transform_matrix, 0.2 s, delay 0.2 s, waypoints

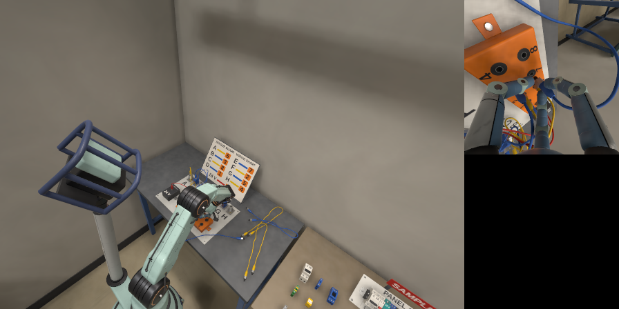R 383 193 77, -51 42 -75, -49 57 66, 18, tips 0 -23 147, 13 6 146, -12 8 147. Base. Camera -92 -408 1191, 60 48 -64, 67 -74 7
matrix: -0.708 -0.493 -0.506 0.383 -0.702 0.572 0.424 0.193 0.080 0.655 -0.751 0.077; gripper: 0.018; thumb: 0.000 -0.023 0.147; index: 0.013 0.006 0.146; middle: -0.012 0.008 0.147
base: 0.000 0.000 0.000

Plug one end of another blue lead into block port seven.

matrix: -0.705 -0.490 -0.513 0.382 -0.705 0.565 0.430 0.191 0.079 0.664 -0.743 0.065; gripper: 0.003; thumb: 0.000 -0.022 0.146; index: 0.004 0.005 0.142; middle: -0.005 0.005 0.143
